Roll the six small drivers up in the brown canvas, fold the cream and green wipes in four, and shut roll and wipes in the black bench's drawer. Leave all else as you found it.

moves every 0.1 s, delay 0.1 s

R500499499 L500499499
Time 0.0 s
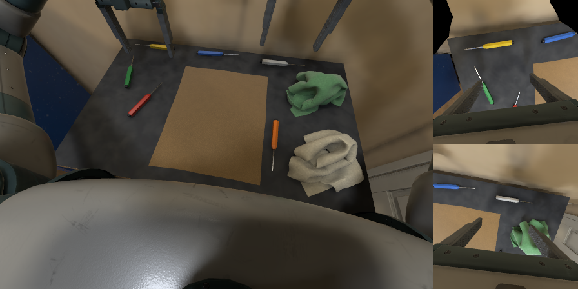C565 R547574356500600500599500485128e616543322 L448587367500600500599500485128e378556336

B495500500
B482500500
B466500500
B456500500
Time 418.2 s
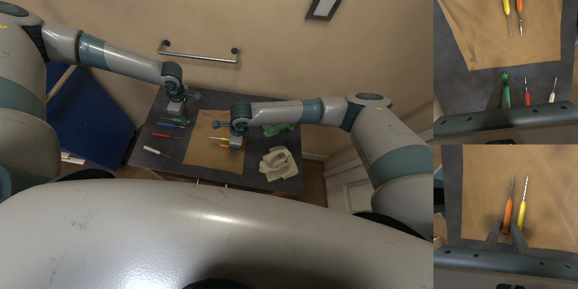C565 R519680327500600500519500598029e602598317 L463666355500600500482500402014e388559342

hold
hold
hold
R500498499e499496503
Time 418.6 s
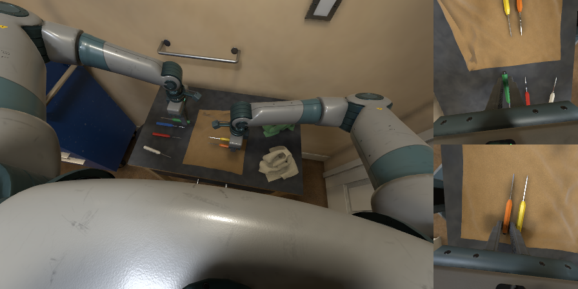C565 R519680327500600500519500598022e602598317 L463666355500600500482500402014e388559342

R500487499
R502475499500500500504
R511463497500500501500
R524458495500500502506 L502499498
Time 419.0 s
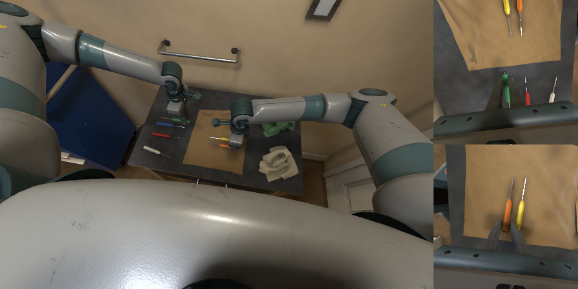C565 R520673327500600500519500598026e604593319 L463666354500600500482500402014e389559342

R540462492501500504500 L510500493
R551470489501500505507 L521500486500501501500
R559477487501500506500 L534501478
R561479486501500505507 L543502472
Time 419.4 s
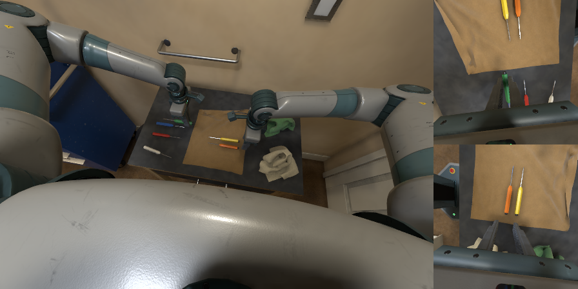C565 R533663325495600502519499598040e617587314 L467666352500600500481499402014e391560343

R561480487501500505500 L549502468e544512518
R559480487501500505504 L550503466e548514517
R550483489500500505500 L550503466e549515515
R538487491500500504500 L550503466e552516513
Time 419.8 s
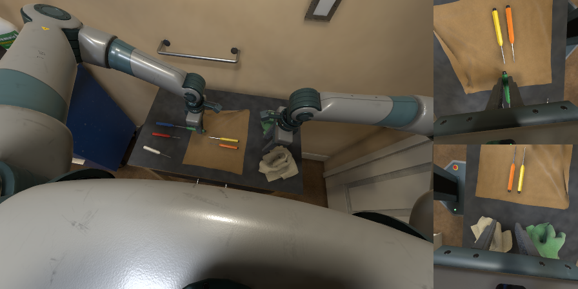C565 R553656321489599503519499598051e639579298 L482667342499600500481499402014e404564349

R522492495 L550503466500500499500e555514511
L550503466e557516508
L550503467
L549503467
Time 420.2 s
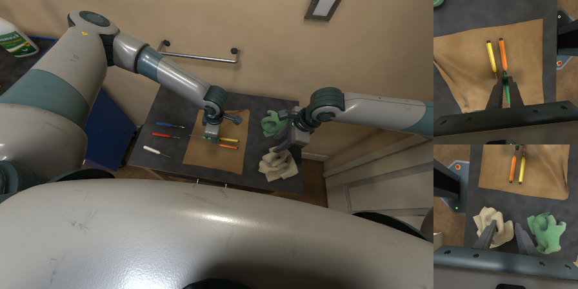C565 R560654320486599503519500598051e648575287 L501669330499600500481499402014e427570354

L546505468
L541507472
L529512480
L515516489
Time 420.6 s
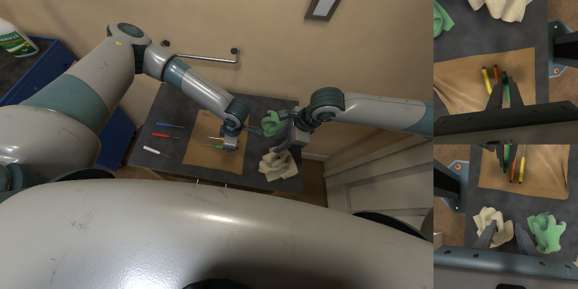C565 R560654319486599503519500598051e647575287 L516672320499600500481499402014e443576353

L505519495
L500519498
L499516499
L499512499
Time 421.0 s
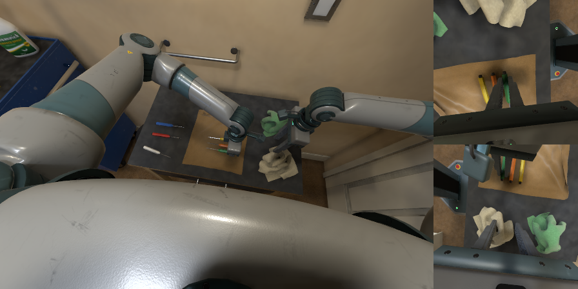C565 R560654319486599503519500598051e648575287 L517678319500600499481499402014e445580352

L500507499501500500500
hold
hold
hold
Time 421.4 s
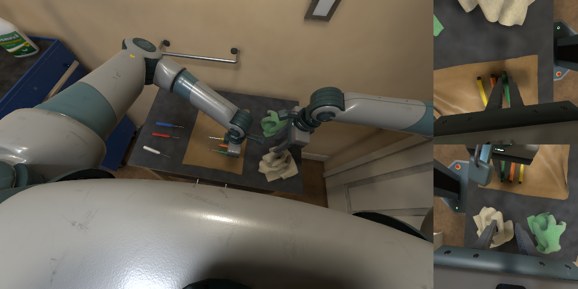C565 R560654320486599503519500598051e648575287 L517680319500600500481500402014e445583351

hold
hold
hold
R498498499 L497500500
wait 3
